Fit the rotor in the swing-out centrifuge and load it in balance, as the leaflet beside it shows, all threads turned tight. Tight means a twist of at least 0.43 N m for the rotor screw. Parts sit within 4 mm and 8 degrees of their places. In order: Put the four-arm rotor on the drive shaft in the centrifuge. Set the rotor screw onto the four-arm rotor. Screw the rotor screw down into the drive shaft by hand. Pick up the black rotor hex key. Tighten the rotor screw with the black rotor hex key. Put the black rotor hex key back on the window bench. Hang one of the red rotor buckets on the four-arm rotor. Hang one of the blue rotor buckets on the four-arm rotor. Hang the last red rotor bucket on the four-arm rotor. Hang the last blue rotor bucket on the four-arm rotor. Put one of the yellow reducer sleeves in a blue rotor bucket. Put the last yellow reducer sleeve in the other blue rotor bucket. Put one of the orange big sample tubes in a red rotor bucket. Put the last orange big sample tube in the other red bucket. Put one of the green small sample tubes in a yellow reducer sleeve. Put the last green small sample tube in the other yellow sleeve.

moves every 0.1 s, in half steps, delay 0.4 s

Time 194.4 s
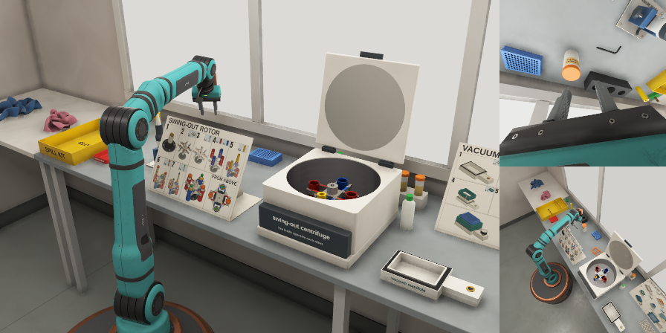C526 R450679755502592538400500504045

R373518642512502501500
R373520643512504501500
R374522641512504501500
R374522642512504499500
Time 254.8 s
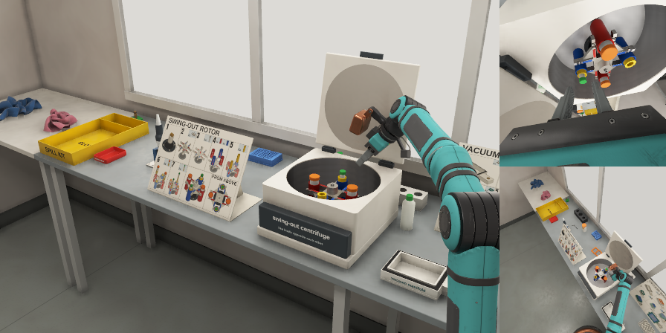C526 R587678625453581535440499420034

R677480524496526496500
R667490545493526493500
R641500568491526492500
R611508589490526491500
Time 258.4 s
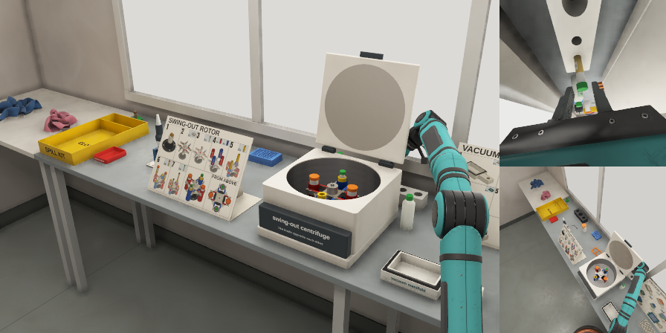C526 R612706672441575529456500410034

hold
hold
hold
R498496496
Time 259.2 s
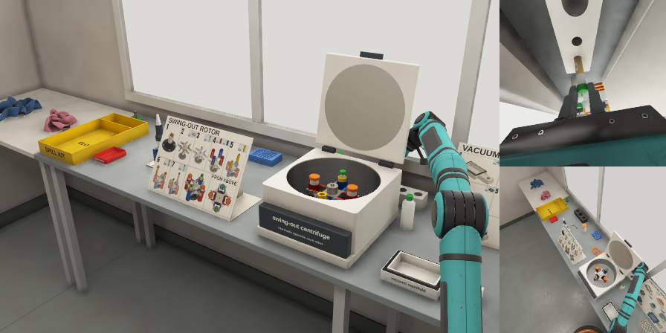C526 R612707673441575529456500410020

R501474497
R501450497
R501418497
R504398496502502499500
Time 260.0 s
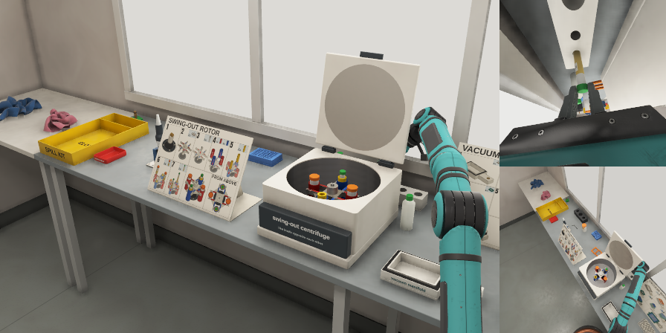C526 R612699673441576529455500410020

R618382440510552508500
R624386422510554508500
R619392405509554508500
R609398391510550507500
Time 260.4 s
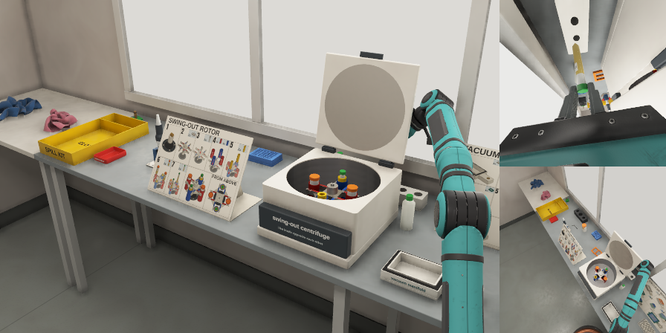C526 R619682671443574536446499416020

R585404377509546505500
R556410368507538504500
R515420366504526501500
R476432371
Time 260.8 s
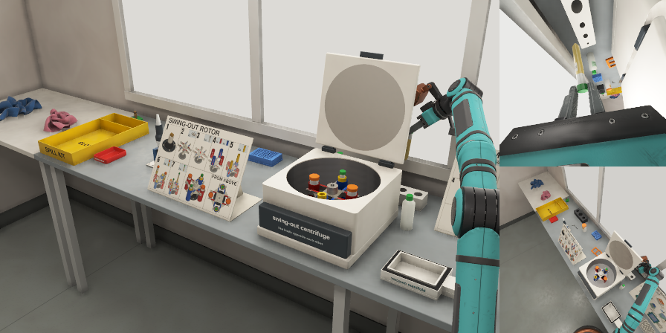C526 R636667661451570552427500432020

R431444380498502499500
R392454390497488498500
R357466403495470497500
R334476415493450496500
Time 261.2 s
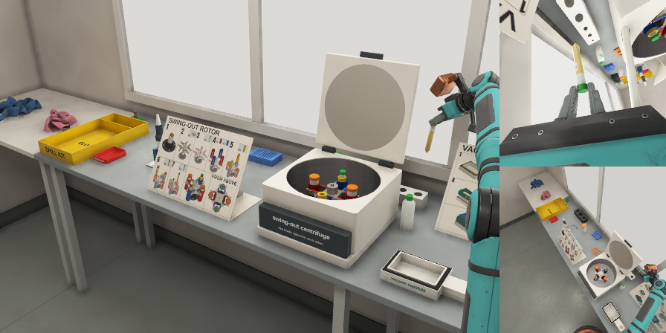C526 R646653642462566565414500449020

R320488429493434496500
R311494440494422495500
R306502448494416495500
R308508455495414494500
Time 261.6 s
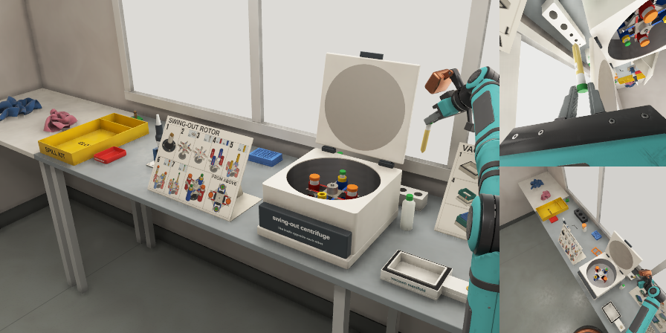C526 R630645623459568561417501444020

R308516461495414494500
R311524466496416493500
R315534472498422495500
R324542480498432494500
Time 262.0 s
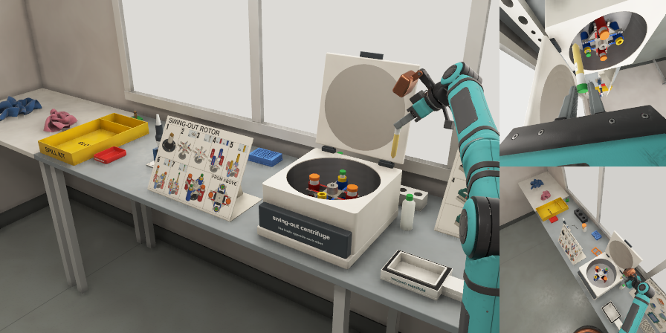C526 R605644615444571543440501420020

R344550485497448496500
R370554490498464498500
R408560494500478500500
R442562496500488500500
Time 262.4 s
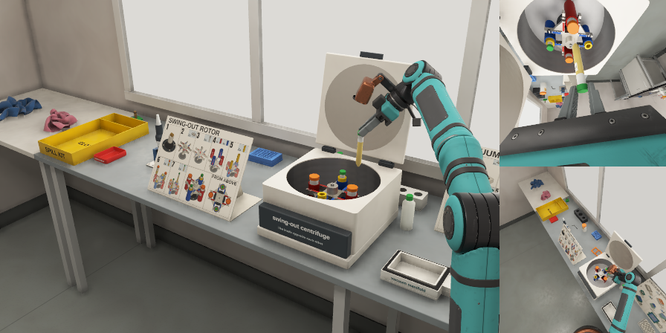C526 R572649610434575511485501401020

R470560497
R486556495
R494540498
hold
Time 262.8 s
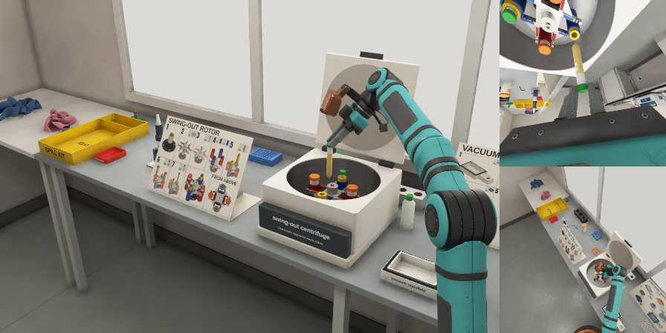C526 R554657609435576498504500400020

hold
hold
hold
hold
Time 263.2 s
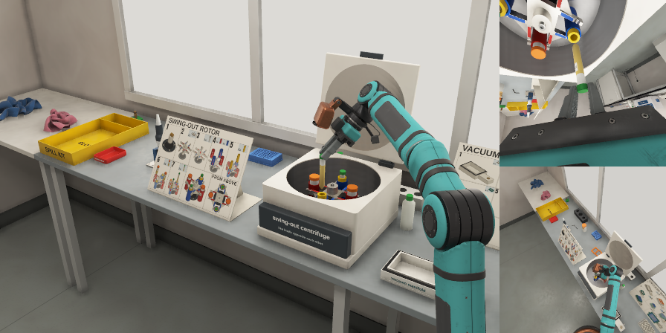C526 R550666609434575496506500400020

R500508498
R500518498
R500528498
R500534498
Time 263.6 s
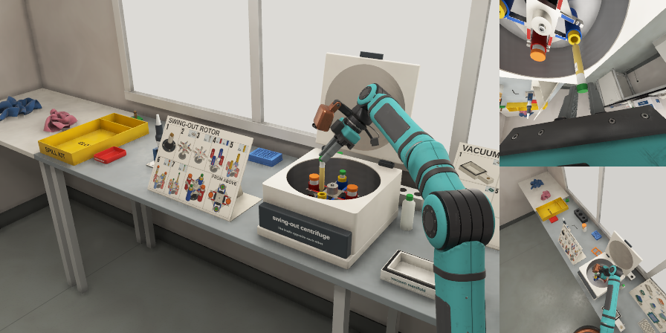C526 R550667609435576496506500400020

R500536496
R500538496
R500542496
R500550496
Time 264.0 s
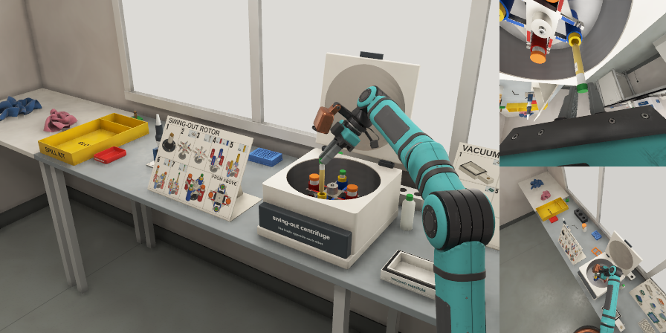C526 R550670609435576496506500400020

R500560496
R500566498
R500566498
R500564498
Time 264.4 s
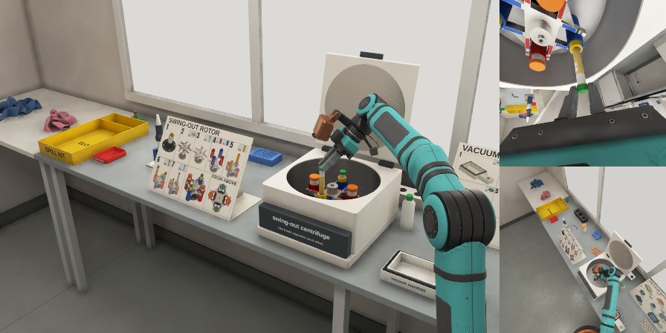C526 R550677609435576496506500400020

R500552498
R500540496
R500524496
hold
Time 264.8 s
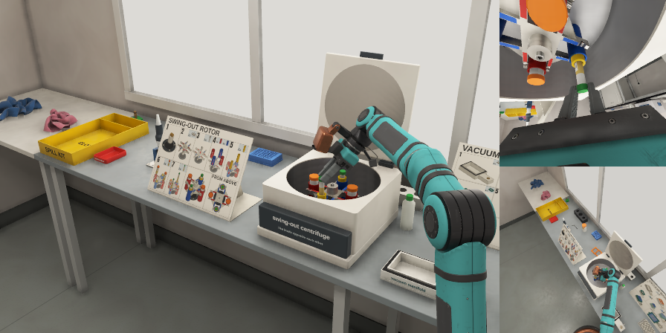C526 R550687609435575496506500400020

hold
hold
R498500498
R500498498500500500500
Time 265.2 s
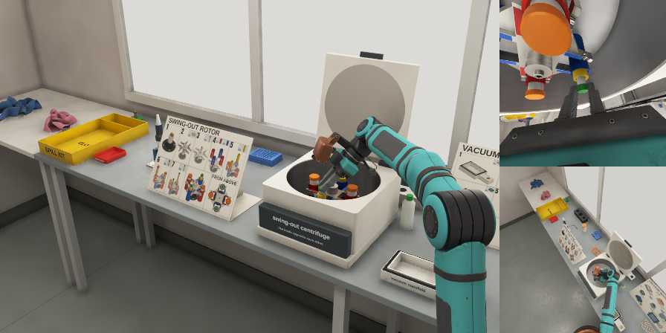C526 R550694609435575496506500400020

hold
hold
hold
hold
hold
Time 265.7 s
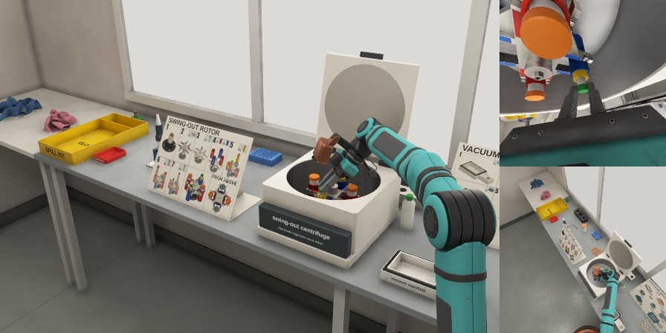C526 R550694609434575496506500400020

hold
hold
R500498498500500500530
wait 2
R500494496
hold
R506488496
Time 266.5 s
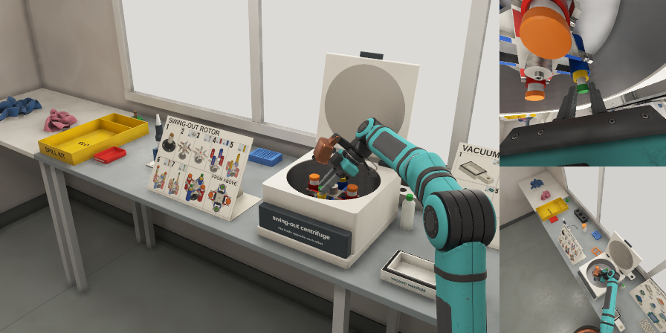C526 R550694609434575496506500400045

R518476499
R532458496500500496500
R545442489500500494500
R544434471501500488500
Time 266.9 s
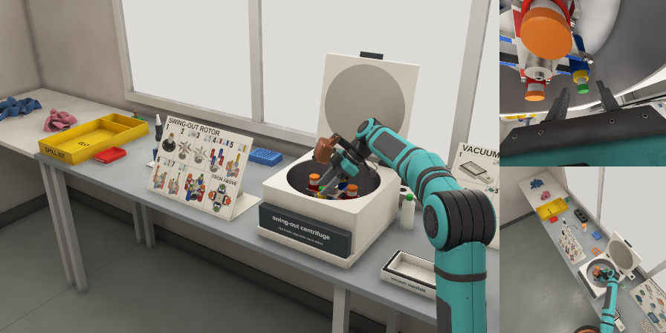C526 R550694609434575496506500400050

R539432446501498484500
R527432417501498478500
R517434387502500474500
R509438366502500472500
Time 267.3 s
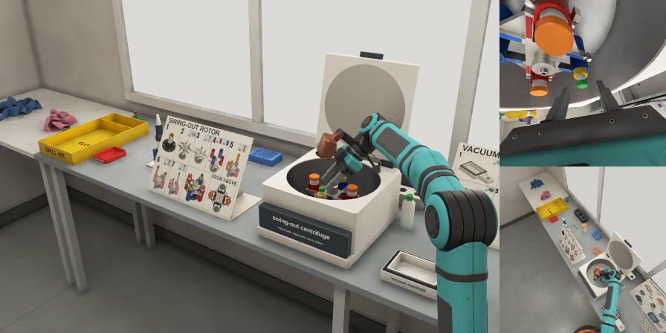C526 R555688608436576496506500400050

R505444356502500470500
R504452364502500472500
R506458378502500474500
R506466400501500478500
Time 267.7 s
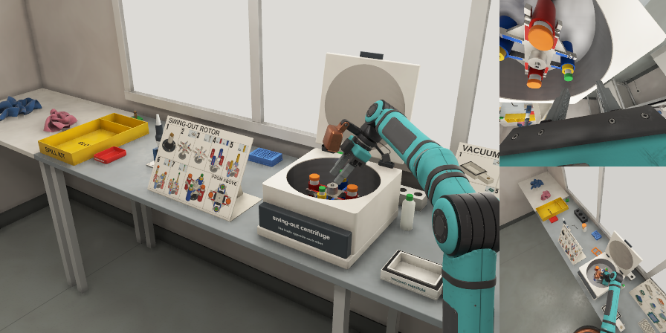C526 R559679598443582496507500400050

R507474422501500480500
R505482448501500484500
R502488470
hold
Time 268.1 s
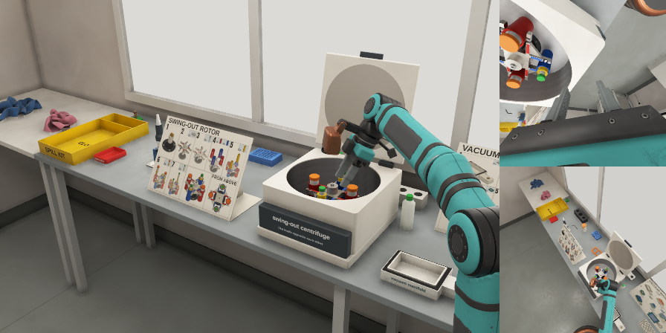C526 R560671576457590497506500400050

hold
hold
hold
hold
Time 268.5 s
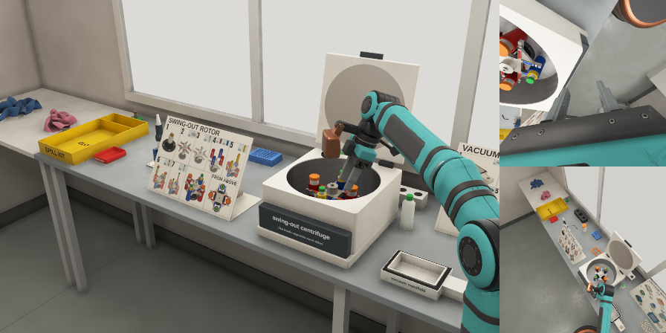C526 R561668568464593498506500400050

hold
hold
hold
hold
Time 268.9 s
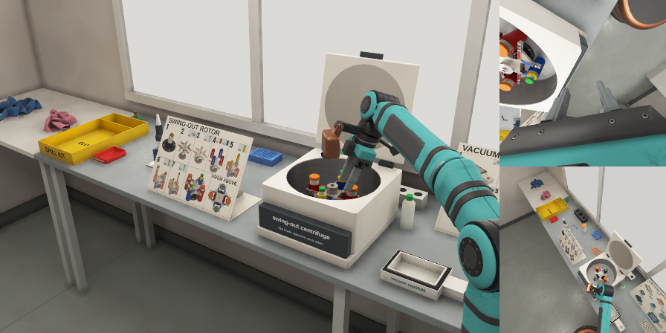C526 R561668567465594498506500400050

hold
hold
hold
hold
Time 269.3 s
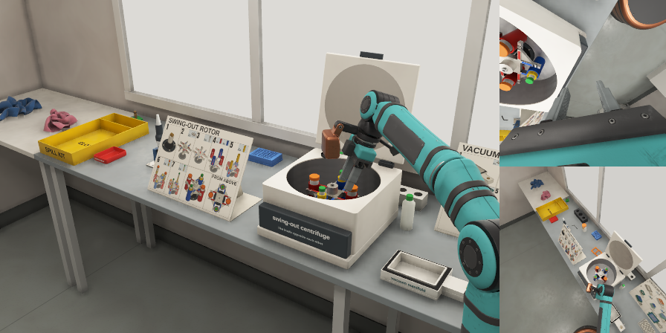C526 R561668567465594498506500400050

done
